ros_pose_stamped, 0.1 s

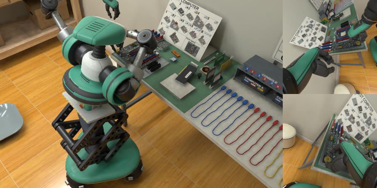R 358 201 896, 0 -1 -100, 99 -14 0, 12, tips 15 29 124, 16 67 126, 6 45 63, -9 41 56, -22 41 51. L 455 365 1024, 1 0 -100, -49 87 -1, 13, tips 15 -33 125, 24 -61 126, 7 -61 126, -10 -41 66, -21 -39 59. Base. Camera -416 -951 1964, 44 51 -74, 76 -65 -1
right_pose: {position: {x: 0.3575, y: 0.2014, z: 0.8958}, orientation: {x: 0.754, y: 0.657, z: -0.001, w: 0.004}}
right_gripper: {position: 0.0120}
right_thumb: {thumb_x: 0.0146, thumb_y: 0.0288, thumb_z: 0.1242}
right_index: {index_x: 0.0158, index_y: 0.0668, index_z: 0.1261}
right_middle: {middle_x: 0.0064, middle_y: 0.0449, middle_z: 0.0629}
right_ring: {ring_x: -0.0093, ring_y: 0.0414, ring_z: 0.0560}
right_little: {little_x: -0.0223, little_y: 0.0409, little_z: 0.0509}
left_pose: {position: {x: 0.4552, y: 0.3647, z: 1.0242}, orientation: {x: -0.254, y: 0.967, z: -0.001, w: 0.005}}
left_gripper: {position: 0.0131}
left_thumb: {thumb_x: 0.0154, thumb_y: -0.0326, thumb_z: 0.1247}
left_index: {index_x: 0.0240, index_y: -0.0609, index_z: 0.1261}
left_middle: {middle_x: 0.0067, middle_y: -0.0606, middle_z: 0.1255}
left_ring: {ring_x: -0.0097, ring_y: -0.0406, ring_z: 0.0660}
left_little: {little_x: -0.0214, little_y: -0.0395, little_z: 0.0595}
base: {forward: 0.0000, left: 0.0000, turn_left: 0.000}

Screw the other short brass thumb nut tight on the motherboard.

right_pose: {position: {x: 0.3559, y: 0.2005, z: 0.9004}, orientation: {x: 0.586, y: 0.810, z: -0.004, w: 0.003}}
right_gripper: {position: 0.0186}
right_thumb: {thumb_x: 0.0146, thumb_y: 0.0228, thumb_z: 0.1242}
right_index: {index_x: 0.0158, index_y: 0.0728, index_z: 0.1251}
right_middle: {middle_x: 0.0064, middle_y: 0.0439, middle_z: 0.0679}
right_ring: {ring_x: -0.0093, ring_y: 0.0394, ring_z: 0.0580}
right_little: {little_x: -0.0213, little_y: 0.0389, little_z: 0.0529}
left_pose: {position: {x: 0.4552, y: 0.3644, z: 1.0248}, orientation: {x: -0.254, y: 0.967, z: -0.001, w: 0.005}}
left_gripper: {position: 0.0137}
left_thumb: {thumb_x: 0.0154, thumb_y: -0.0322, thumb_z: 0.1247}
left_index: {index_x: 0.0240, index_y: -0.0608, index_z: 0.1261}
left_middle: {middle_x: 0.0068, middle_y: -0.0599, middle_z: 0.1256}
left_ring: {ring_x: -0.0097, ring_y: -0.0406, ring_z: 0.0661}
left_little: {little_x: -0.0209, little_y: -0.0395, little_z: 0.0592}
base: {forward: 0.0002, left: 0.0001, turn_left: 0.000}
